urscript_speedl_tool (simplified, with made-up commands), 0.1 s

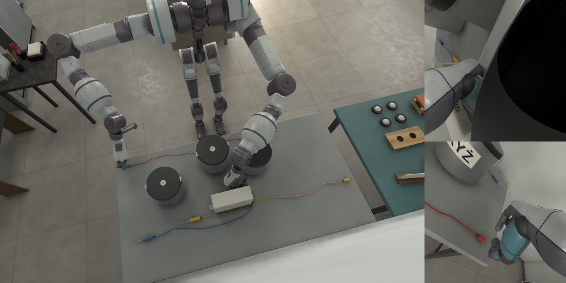R -569 1235 474, -31 94 -11, 22 -4 -98, 11, tips 24 36 133, 26 81 136, 8 55 93. L 92 1276 321, 50 77 -39, 87 -45 21, 0, tips 28 -45 130, 28 -70 134, 9 -55 79. Base. Camera 1305, -4 90 43, 100 5 0

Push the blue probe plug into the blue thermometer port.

right: speedl(in_tool([0.000, 0.000, 0.000, 0.00, 0.00, 0.00]), a=5)
right: rq_move(231)
right: set_thumb([0.000, 0.000, 0.000])
right: set_index([0.000, 0.000, 0.000])
right: set_middle([0.000, 0.000, 0.000])
left: speedl(in_tool([0.005, 0.004, 0.004, 0.00, 0.00, 0.00]), a=5)
left: rq_move(255)
left: set_thumb([0.000, 0.000, 0.000])
left: set_index([0.000, 0.000, 0.000])
left: set_middle([0.000, 0.000, 0.000])
set_base([0.000, 0.000, 0.00])
